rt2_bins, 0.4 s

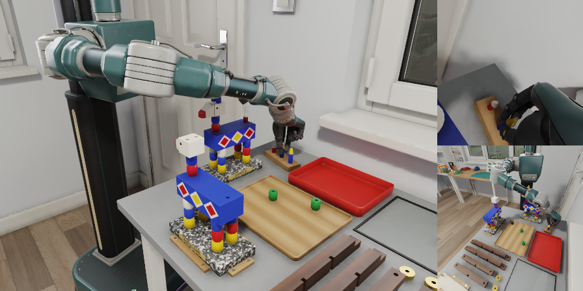R 514 197 45, 0 2 -100, -10 99 2, 5, tips 15 38 124, 24 59 125, 7 58 125, -10 40 64, -21 39 57. Camera 876 -627 457, -53 74 -41, 82 58 -1

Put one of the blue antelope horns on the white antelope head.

0 128 123 154 128 128 127 255 128 127 129 128 128 128 128 128 128 128 128 124 128 129 126
